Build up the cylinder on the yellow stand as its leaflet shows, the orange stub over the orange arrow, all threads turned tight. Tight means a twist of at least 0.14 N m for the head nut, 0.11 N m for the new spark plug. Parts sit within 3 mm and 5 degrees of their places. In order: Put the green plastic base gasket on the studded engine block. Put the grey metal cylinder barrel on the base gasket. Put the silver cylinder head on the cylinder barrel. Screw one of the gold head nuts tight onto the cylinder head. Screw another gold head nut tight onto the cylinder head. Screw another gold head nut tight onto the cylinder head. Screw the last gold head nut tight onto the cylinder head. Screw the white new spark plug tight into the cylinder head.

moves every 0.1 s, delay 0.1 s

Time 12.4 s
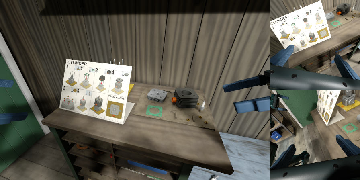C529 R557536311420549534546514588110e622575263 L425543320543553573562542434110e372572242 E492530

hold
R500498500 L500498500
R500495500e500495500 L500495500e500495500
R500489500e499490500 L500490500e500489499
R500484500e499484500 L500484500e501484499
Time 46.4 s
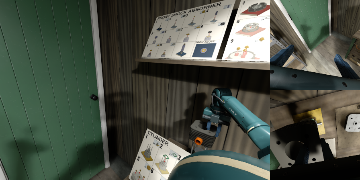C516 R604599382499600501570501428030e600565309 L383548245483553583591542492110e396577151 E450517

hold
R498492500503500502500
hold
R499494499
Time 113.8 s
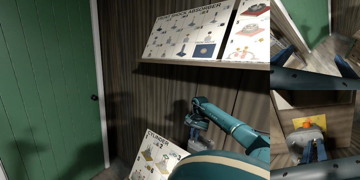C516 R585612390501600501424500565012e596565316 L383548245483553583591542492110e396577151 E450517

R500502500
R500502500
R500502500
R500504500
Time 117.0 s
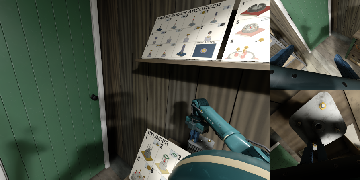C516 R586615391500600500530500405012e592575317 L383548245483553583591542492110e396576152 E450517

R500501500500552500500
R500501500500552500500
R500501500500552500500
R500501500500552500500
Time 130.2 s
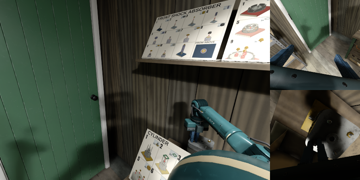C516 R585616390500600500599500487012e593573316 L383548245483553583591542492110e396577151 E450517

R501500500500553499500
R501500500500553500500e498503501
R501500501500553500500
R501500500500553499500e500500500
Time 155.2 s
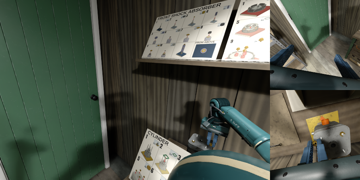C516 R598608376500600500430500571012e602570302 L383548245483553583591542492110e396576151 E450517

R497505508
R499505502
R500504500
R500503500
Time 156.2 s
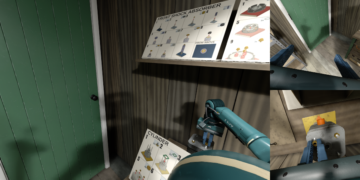C516 R597611379500600500428500570012e600571305 L383548245483553583591542492110e396577151 E450517

R500503500
hold
R500502500
R500502500
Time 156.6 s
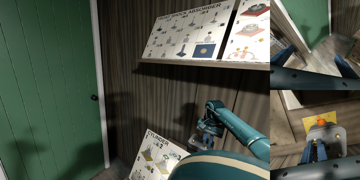C516 R597612379500600500428500570012e600571305 L383548245483553583591542492110e396577151 E450517

R500502500
R500503500
R500504500
R500504500
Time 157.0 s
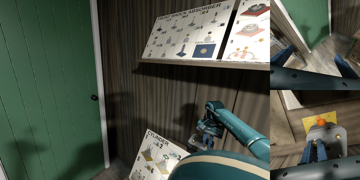C516 R597614379500600500428500570012e600571305 L383548245483553583591542492110e396577151 E450517

R500504500
R500503500
R501502500
hold
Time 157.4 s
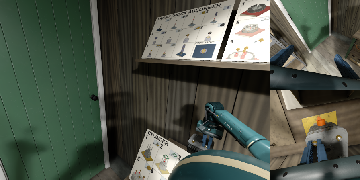C516 R597615379500600501428500570012e600572305 L383548245483553583591542492110e396577151 E450517

hold
R500502500500522500500
R500501500500544500500
R501501500500552500500
R501501499500553500500
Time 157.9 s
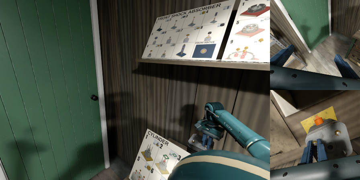C516 R597615379500600501446500584012e600573305 L383548245483553583591542492110e396577151 E450517

R501501499500552500500
R501501499500552500500e494512502
R501501499500552500500e496508501
R501501499500553500500e499502500
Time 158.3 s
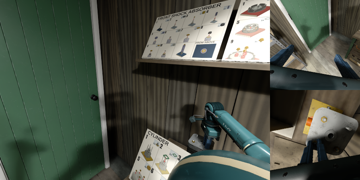C516 R597615379500600501532499595012e598577305 L383548245483553583591542492110e396576151 E450517

R501501499500553500500
R501501499500553500500e501499500
R500501499499553500500
R500501499499552500500e501498500
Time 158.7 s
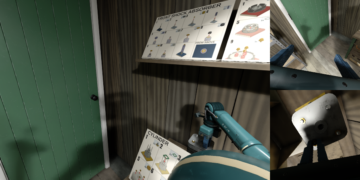C516 R597615379500600501591500542012e597578306 L383548245483553583591542492110e396576151 E450517

R500501499500552500500
R500501498500552500500e501500498
R500501498500553500500
R500501499499552500500e499501500
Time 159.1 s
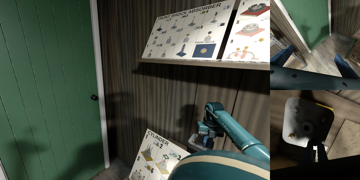C516 R597615379500600501594500465012e597578306 L383548245483553583591542492110e396576151 E450517

R500501499499552501500e501498500
R500501499500552500500
R500501499500552500500e501499499
R499501499500552500500
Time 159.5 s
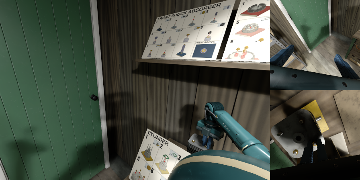C516 R597615379501600501540500409012e597578306 L383548245483553583591542492110e396576151 E450517

R499501499500552500500e500500500
R499501499500552501500e501499499
R500501499500553501500
R500501499500552500500e500500500
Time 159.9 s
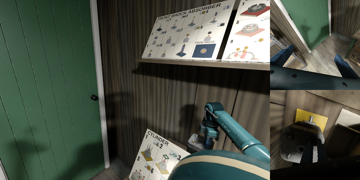C516 R597615379501600501463501407012e597578306 L383548245483553583591542492110e396577151 E450517

R500501500500552500500
R500501500500549500500
R500501500500531500500
hold
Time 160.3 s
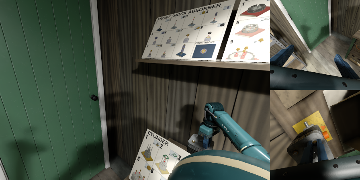C516 R597615379501600500408501460012e596580306 L383548245483553583591542492110e396577151 E450517

hold
R500501500500500500500
hold
R500501500500500500510
R500501500500500500508
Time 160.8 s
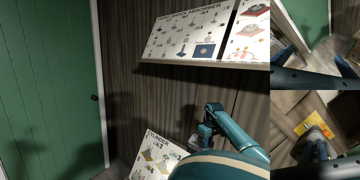C516 R597615379501600500405501469012e596580306 L383548245483553583591542492110e396577151 E450517

hold
hold
R500499500500496500500
R500500500500477500500
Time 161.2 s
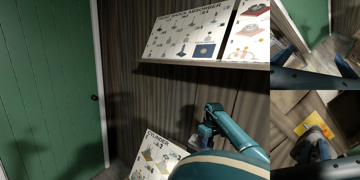C516 R597616379501600500405501469020e596580306 L383548245483553583591542492110e396577151 E450517

R500500500500457500500
R500500500500448501500
R500500500500447501500
R500500501500448500500
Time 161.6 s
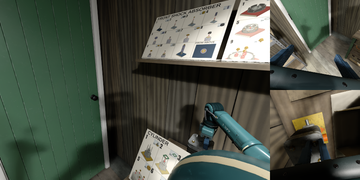C516 R597616379500600500427501431020e598577305 L383548245483553583591542492110e396577151 E450517

R499499500500447500500
R500500500500447500500
R500500500500448500500
R500500500500447500500
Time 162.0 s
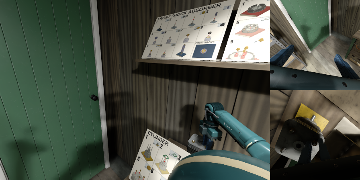C516 R597615379500600500509500400020e600573305 L383548245483553583591542492110e396577151 E450517

R500500500500447500500e501499500
R500500500500447500500
R500500500500447500500
R500500500500447500500e499502500
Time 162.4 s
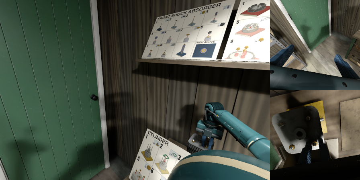C516 R597615379500600500578500437020e601571305 L383548245483553583591542492110e396576151 E450517

R500500500500448500500
R500500500500448500500
R500500500500447500500e499503500
R500500500500447500500
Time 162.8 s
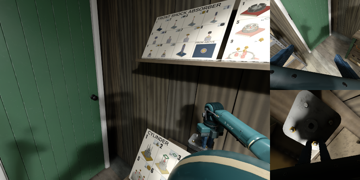C516 R597615379501600500599499513020e601570304 L383548245483553583591542492110e396576151 E450517

R500500500500447500500
R500500500500447500500e499502500
R500500500499447500500
R500500500499448500500e500498501
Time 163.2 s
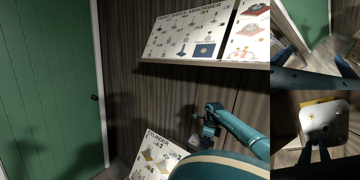C516 R597615379501600501559499581020e601571304 L383548245483553583591542492110e396576151 E450517

R500500500500447500500e499503500
R500500500500447501500
R500500500500447500500e501498500
R500500500500447500500e499502501
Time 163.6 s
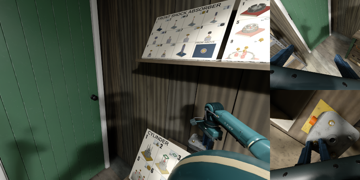C516 R597615379501600501493500600020e601571304 L383548245483553583591542492110e396576151 E450517

R500500500500451500500
R500500500500470500500e500500501
R500500500500490500500
hold
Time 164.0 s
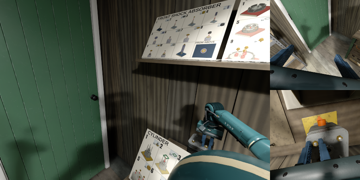C516 R597615379500600501426500567020e601571304 L383548245483553583591542492110e396576151 E450517

R500500500500500500480
hold
hold
hold
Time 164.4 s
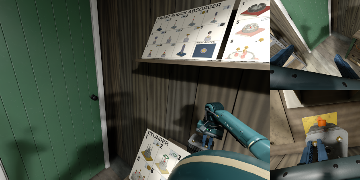C516 R597615379500600501425500566013e601571304 L383548245483553583591542492110e396576151 E450517

R500500500500504500500
R500500500500523500500
R501500500500543500500
R501500500500551500500
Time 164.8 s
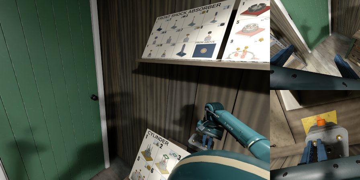C516 R597615379500600501436500577012e600572304 L383548245483553583591542492110e396576151 E450517

R501500500500552500500
R501500500500552500500e494511502
R501500499500553500500
R501500499500554500500
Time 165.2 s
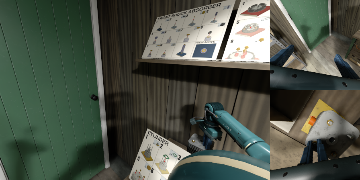C516 R597615379500600500508500600012e599575305 L383548245483553583591542492110e396576151 E450517

R501500499500553500500e499502500
R501500499500553500500
R501500499500553500500e501499500
R501500499500552500500
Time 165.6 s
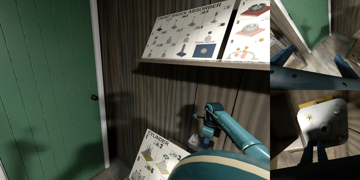C516 R597615379500600500578500562012e597578306 L383548245483553583591542492110e396576151 E450517

R500500499500553500500e501499500
R500500499499553500500
R500500498499553500500e499501500
R500500498500553500500e502498499
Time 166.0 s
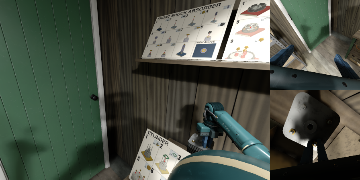C516 R597615379500600500599500487012e597578306 L383548245483553583591542492110e396576151 E450517

R500500499500553500500
R500500499499552500500e500499500
R500500499499553500500
R500500499500553500500e501499499
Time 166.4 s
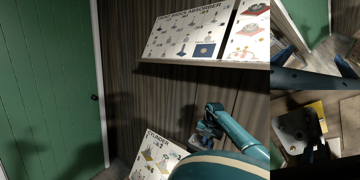C516 R597615379500600501559500419012e597578306 L383548245483553583591542492110e396576151 E450517

R499500499500553500500e501499499
R499500499500552500500e499502500
R499500499500553500500e500500500
R499500499500553500500
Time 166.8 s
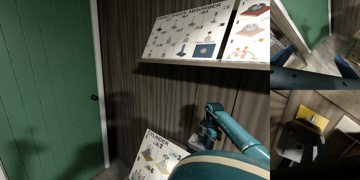C516 R597616379500600501483501401012e597578306 L383548245483553583591542492110e396576151 E450517

R500500500500553500500
R500500500500553501500
R500500500500549501500
R500500500500530500500
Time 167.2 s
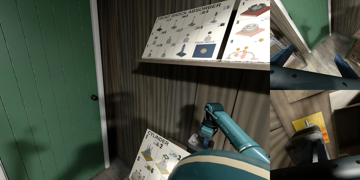C516 R597616379501600500423501436012e595581306 L383548245483553583591542492110e396576151 E450517

R500500500500510500500
hold
hold
R500500500500500500510
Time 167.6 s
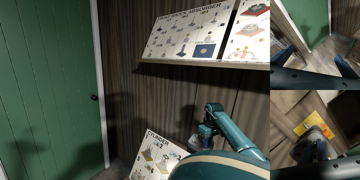C516 R597616379500600500405500469012e594583307 L383548245483553583591542492110e396576151 E450517

R500500500500500500508
hold
hold
R500500500500488500500
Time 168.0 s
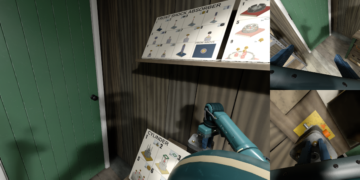C516 R597616379500600500405500469020e594583307 L383548245483553583591542492110e396576151 E450517

R500500500500467500500
R500499500500452500500
R500499500500447500500
R500500500500447500500
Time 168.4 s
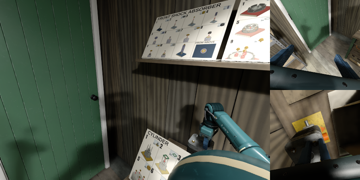C516 R597616379500600500420501440020e596580306 L383548245483553583591542492110e396576151 E450517

R500500500500447500500
R500500500500448500500
R500500500500448500500
R500500500500447500500
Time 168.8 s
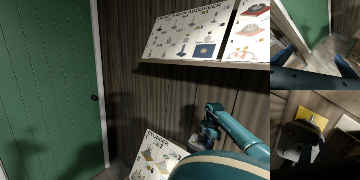C516 R597615379500600500498500400020e599575305 L383548245483553583591542492110e396576151 E450517

R500500500499447500500
R500500500500447500500
R500500500500447500500e502496499
R500500500500448500500e500501499
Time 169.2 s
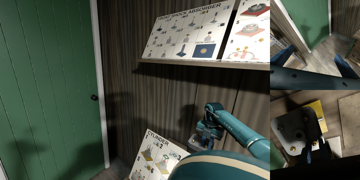C516 R597615379500600500564500423020e601571305 L383548245483553583591542492110e396576151 E450517

R500500500500447500500
R500501500500448500500e500500501
R500500500500447500500e498504502
R500500500499447500500
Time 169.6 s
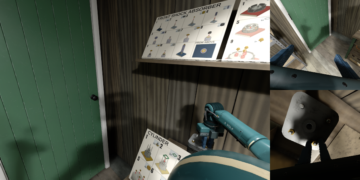C516 R597615379501600500600499503020e601571304 L383548245483553583591542492110e396576151 E450517

R500500500500448500500e501498500
R500500500500448500500e499503500
R500500500500447500500
R500500500499447500500e500499500
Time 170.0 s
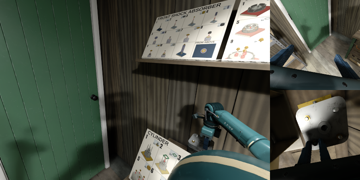C516 R597615379501600500567499574020e600571304 L383548245483553583591542492110e396576151 E450517

R500500500500447500500e499502501
R500500500500448501500
R500500500500447500500e501498500
R500500500500447500500e499502501
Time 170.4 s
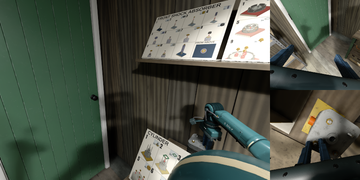C516 R597616379500600500493500600020e601571304 L383548245483553583591542492110e396576151 E450517

R500500500499447500500
R500500500500459500500
R500500500500481500500
hold
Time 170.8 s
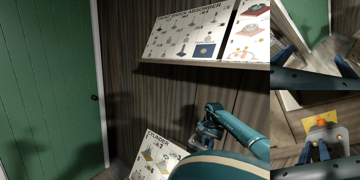C516 R597616379500600501428500569020e601570304 L383548245483553583591542492110e396576151 E450517

hold
R500500500500500500480
hold
hold
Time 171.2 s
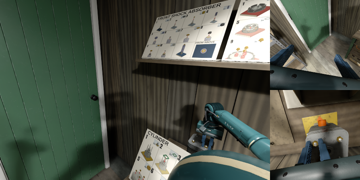C516 R597616379500600500425500566016e601570304 L383548245483553583591542492110e396576151 E450517

hold
R500500500500512500500
R500500500500534500500
R500500500500548500500
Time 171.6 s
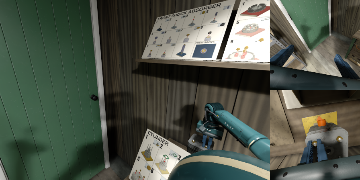C516 R597616379500600500430500571012e601570304 L383548245483553583591542492110e396576151 E450517

R500500500500552500500e495511501
R501500499500553500500
R501500499500553500500
R501500499500553500500
